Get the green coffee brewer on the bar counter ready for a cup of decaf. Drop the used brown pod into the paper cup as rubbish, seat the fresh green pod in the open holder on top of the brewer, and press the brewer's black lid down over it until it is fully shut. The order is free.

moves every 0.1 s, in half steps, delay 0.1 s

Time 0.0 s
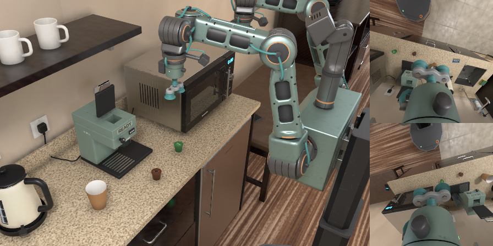C535 R552632564501600500444500417040e619601585 L493632481500600500443500418040e563596480

hold
L499506502498504499500
R500500500 L498514507495508497500
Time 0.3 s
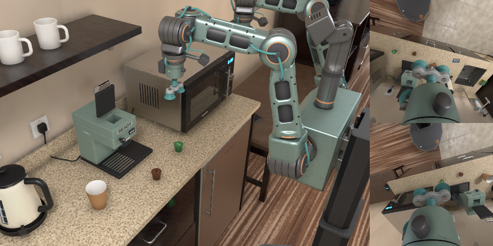C535 R551632564501600500444500417040e619601585 L492632481500600499442499419040e563596481

L493526512492514494500e492502500
L490538517487520491500e489504505
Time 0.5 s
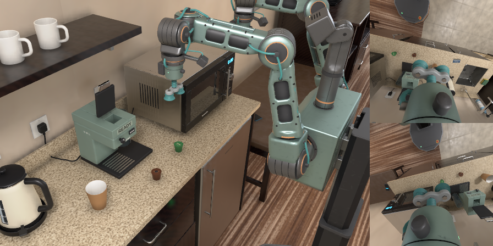C535 R551632564501600500444500417040e619601585 L492634482501600497440499420040e562597481

L487548522485526489500
L486552524484528488500
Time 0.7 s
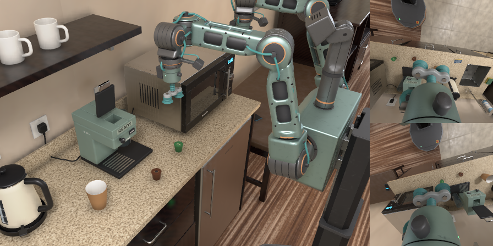C535 R551632564501600500444500417040e619601585 L490640484505599490431497428040e560597482

L486556526484530488500
L486558526487530489500
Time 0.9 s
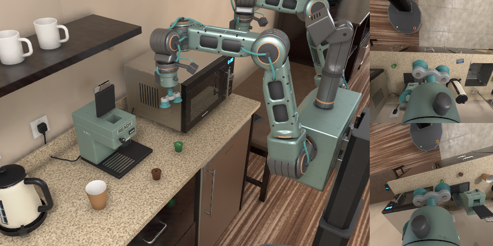C535 R551632564501600500444500417040e619601585 L489644486508599485425496434040e558598484

L488558526487530489500
L488560526489532488500
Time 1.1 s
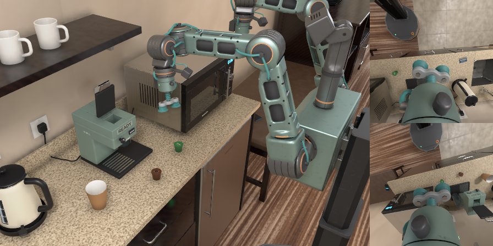C535 R551632564501600500444500417040e619601585 L487652490511597477416497445040e554600486

L487562530491534490500
L485564531493532489500
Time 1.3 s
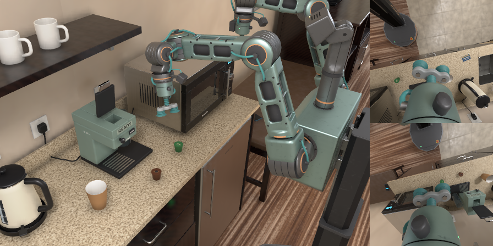C535 R551632564501600500444500417040e619601585 L486658492512596473411498454040e553601487

L488564532493532489500
L488566534496534491500e462516506
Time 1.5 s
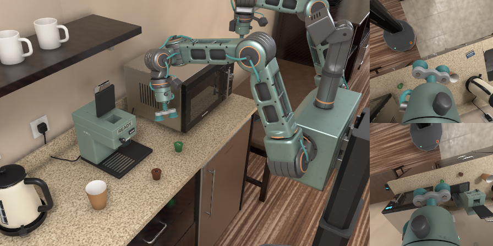C535 R551632564501600500444500417040e619601585 L484666496513594468405502467040e548603489

L488568534497534490500e459518500
L488570534499536490500
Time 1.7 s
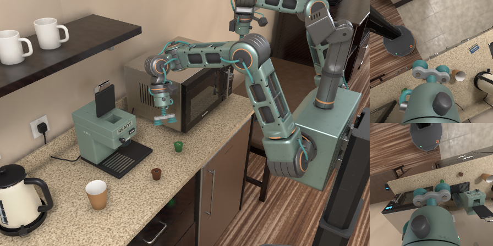C535 R551632564501600500444500417040e619601585 L483674500512593465402505480040e543605489

L487574537502536491500
L488574540504534493500
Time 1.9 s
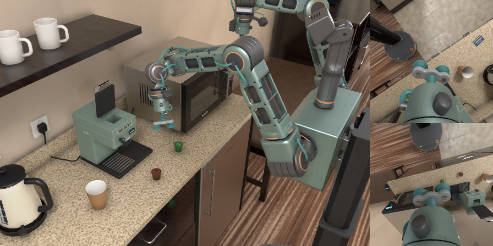C535 R551632564501600500444500417040e619601585 L482679503511593464401508490040e541606489

L490578542505534495500
L490580542507534496500
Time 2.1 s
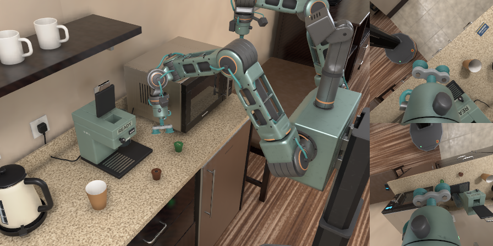C535 R551632564501600500444500417040e619601585 L481688508509593464401511503040e537609490

L491584546511534495500
L492588550515534494500
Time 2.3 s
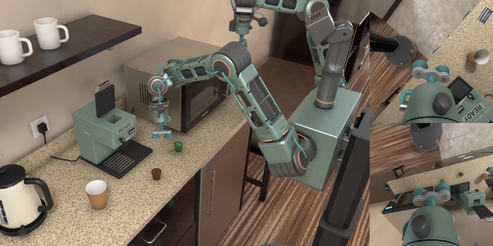C535 R551632564501600500444500417040e619601585 L480697512506594466402512516040e533611491

L492590550517532495500e449538493
L493592551520530497500e449542493
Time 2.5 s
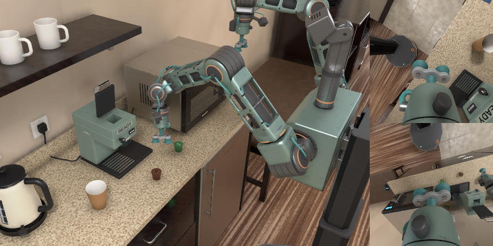C535 R551632564501600500444500417040e619601585 L479709519504596471406513531040e525617491

L495592553520526499500e451544494
L497590552523524500500
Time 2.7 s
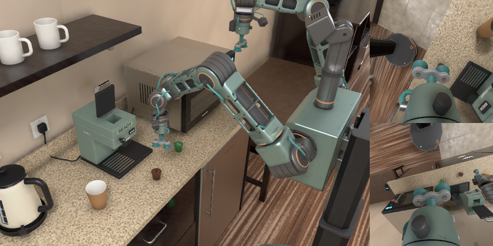C535 R551632564501600500444500417040e619601585 L478719525503597478410512541040e520622491

L499588552525522502500
L501584551527518501500
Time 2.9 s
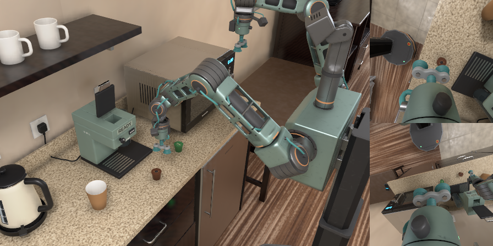C535 R551632564501600500444500417040e619601585 L478728531501599486414508550040e515627491

L503568543523512500500
L501548529517508502500
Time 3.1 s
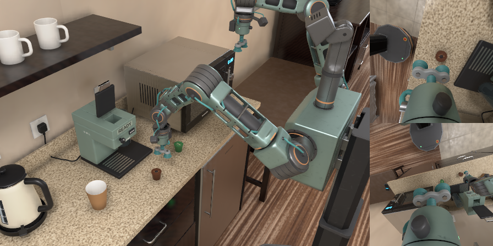C535 R551632564501600500444500417040e619601585 L479736536501600495416503554040e512632491

L500528516511504501500
L502510506506502500500
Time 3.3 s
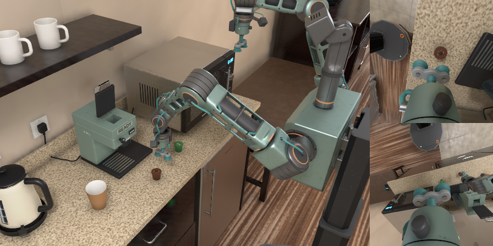C535 R551632564501600500444500417040e619601585 L478739537500600498417501556040e511633491

L501500502
hold
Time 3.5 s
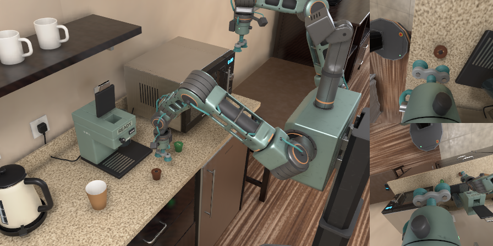C535 R551632564501600500444500417040e619601585 L479740538500600500417500556040e510634490

hold
L498510499
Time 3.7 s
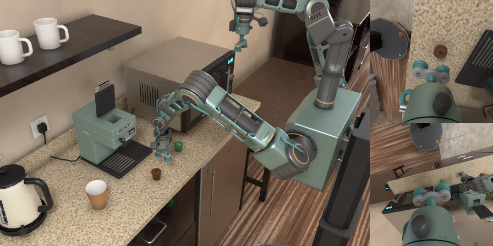C535 R551632564501600500444500417040e619601585 L479740538500600500417500556040e510634490

L497526495
L494546491
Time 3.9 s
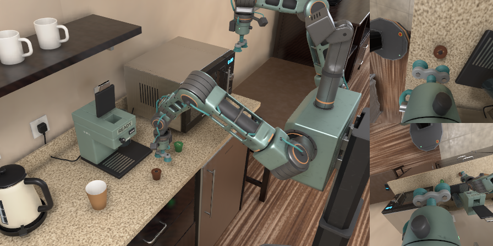C535 R551632564501600500444500417040e619601585 L478741538500600500417500556040e509634490

L489566488
L488570487
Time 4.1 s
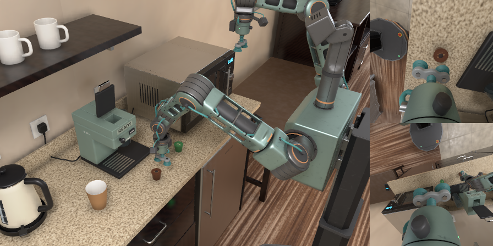C535 R552632564501600500444500417040e619601585 L477747537500600500417500556040e508637491

L491560490500500500460e478544504
L497544495
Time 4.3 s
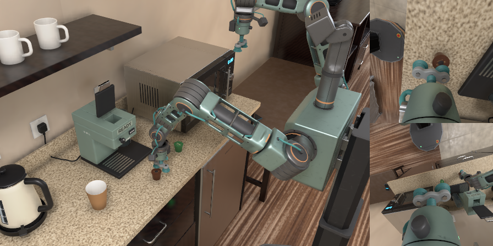C535 R551632564501600500444500417040e619601585 L476756535501600500417500556040e504645492

L499532498
L499520498
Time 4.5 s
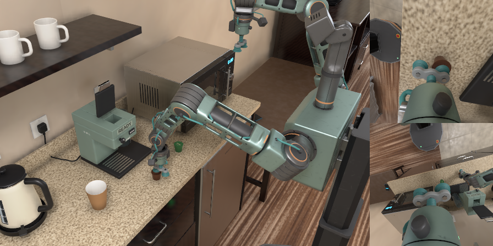C535 R551632564501600500444500417040e619601585 L476760535500600500417500556000e503647493

hold
hold
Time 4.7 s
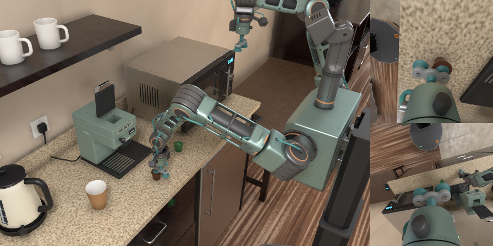C535 R552632564500600500444500417040e619601585 L476760535498600501417498556000e503648493

L499506498
hold
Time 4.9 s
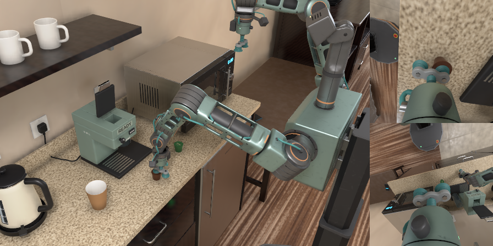C535 R552632564501600500444500417040e619601585 L476760535498600502417497556000e503647492

L499494498
L498476499
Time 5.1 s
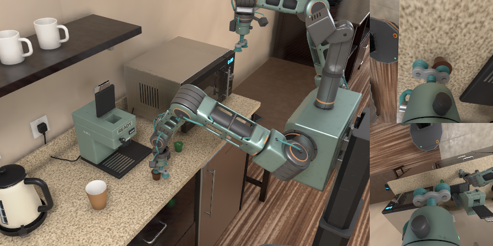C535 R552632564501600500444500417040e619601585 L476760535498600502417497556000e503647492

L490446494
L479420485
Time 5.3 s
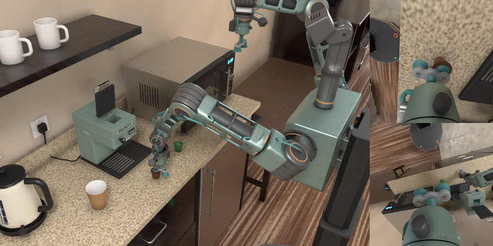C535 R551632564501600500444500417040e619601585 L475757535498600502417497556000e503646492

L463414470
L441426455
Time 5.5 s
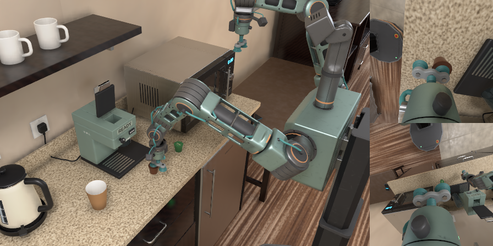C535 R551632564501600500444500417040e619601585 L472747533498600502417497556000e505640489

L424440445
L418450441e495496474
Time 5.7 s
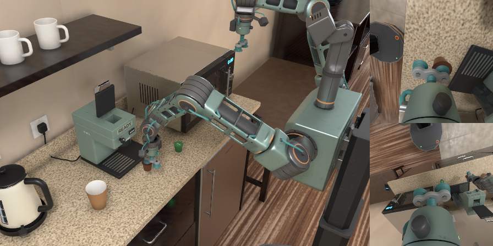C535 R552632564501600500444500417040e619601585 L463738526498600502417497556000e507635483

L416456439
L415460437
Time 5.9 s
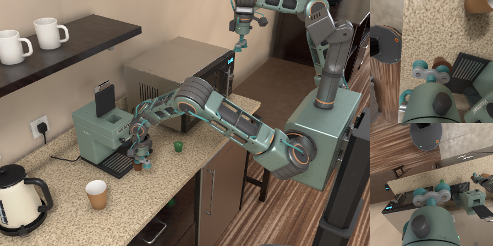C535 R551632564501600500444500417040e619601585 L454734519498600502417498556000e506635480

L415468437
L413480436
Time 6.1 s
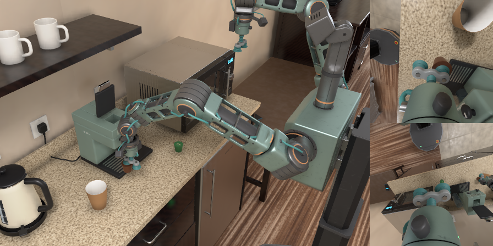C535 R551632564501600500444500417040e619601585 L447730514498600502417498556000e505636479

L413494436
L416504439
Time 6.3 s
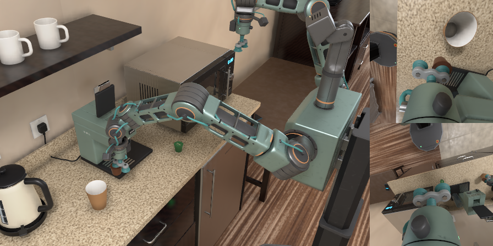C535 R552632564500600500444500417040e619601585 L435729506498600502417498556000e502641478

L428506446
L448504460
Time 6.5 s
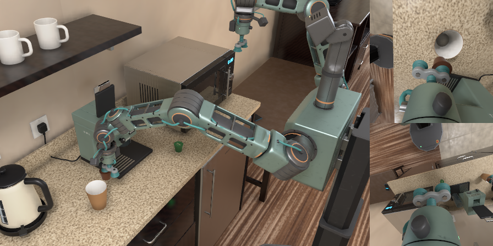C535 R551632564501600500444500417040e619601585 L428729501499600502417498556000e501644478

L474502478
L492500492
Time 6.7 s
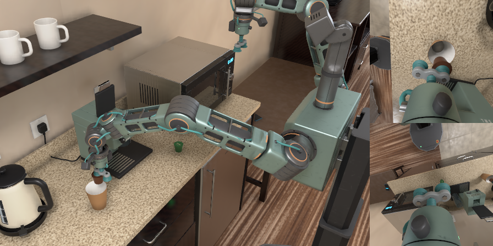C535 R551632564501600500444500417040e619601585 L423730497498600502417498556000e498650478

hold
hold
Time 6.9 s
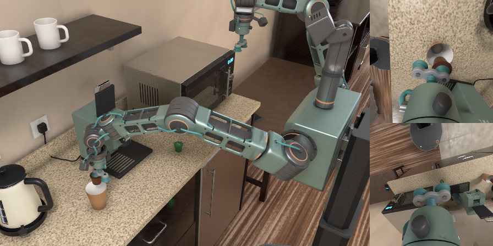C535 R551632564501600500444500417040e619601585 L423729497498600502417497556000e498650478

L502500499494500493500
hold
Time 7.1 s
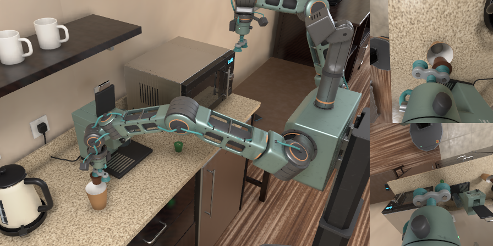C535 R551632564501600500444500417040e619601585 L423729497498600501417498556000e498651479

L500504500496500493500
L497514497496500493500
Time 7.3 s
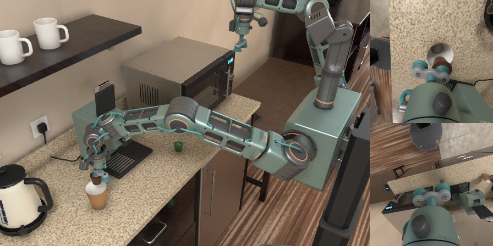C535 R551632564501600500444500417040e619601585 L423730497499600501417499556000e498651479

L495530495
L492546494
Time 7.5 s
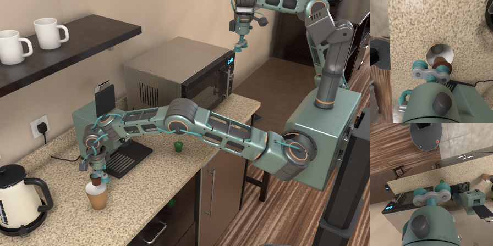C535 R552632564501600500444500417040e619601585 L422733497500600500418500557000e497654480

L493554496500500500530
L497548497
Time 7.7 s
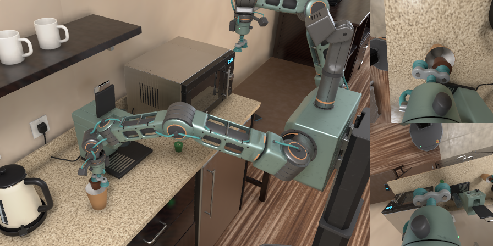C535 R551632564501600500444500417040e619601585 L421737497500600500417499556000e496656480

L501536498
L504518499
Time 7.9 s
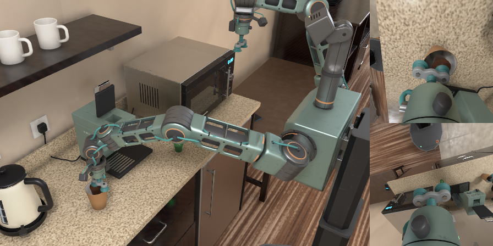C535 R551632564501600500444500417040e619601585 L421742496499600501418498557040e495659479

hold
hold
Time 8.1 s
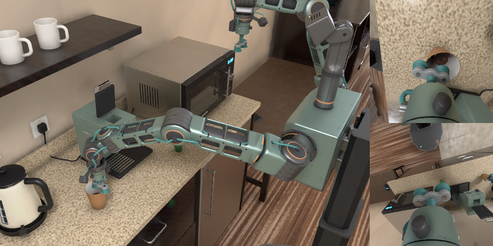C535 R551632564501600500444500417040e619601585 L421743496500600501418499557040e495661480

hold
L505484505
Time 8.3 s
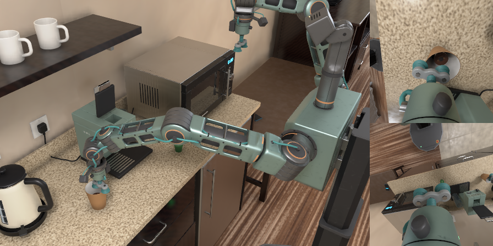C535 R551632564501600500444500417040e619601585 L421743496500600500418500557040e495661480

L515468511
L538458527
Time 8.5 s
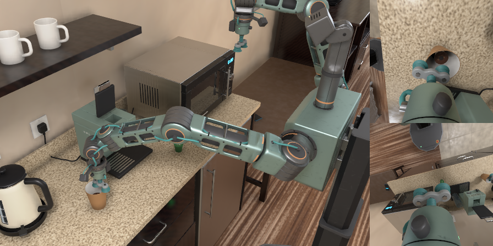C535 R551632564501600500444500417040e619601585 L422740497500600500418500557040e496657480

L562460546e523432502
L578474560e525436502
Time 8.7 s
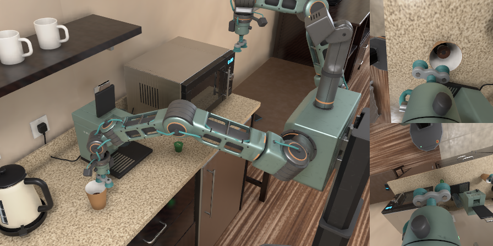C535 R551632564501600500444500417040e619601585 L427737500500600500417500556040e497654480

L583490565
L586500569
